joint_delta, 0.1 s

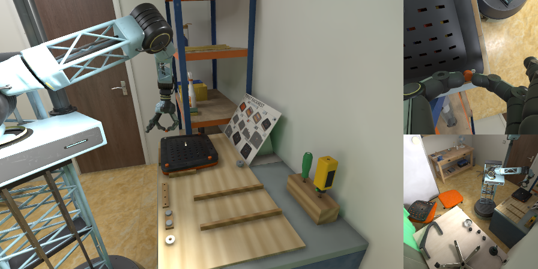R joints -71 70 52 87 -55 65 -77, -90 679 112, 3 -20 -98, -82 -56 8, 10, tips 0 -22 158, 30 100 174, 0 11 160, -30 105 172. Torso joints 689. Base. Camera 798 -8 588, -60 68 -43, 77 64 -5

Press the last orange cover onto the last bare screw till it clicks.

R480524486486489481509490t500503498i500501500m500496498r500506496 B500500500
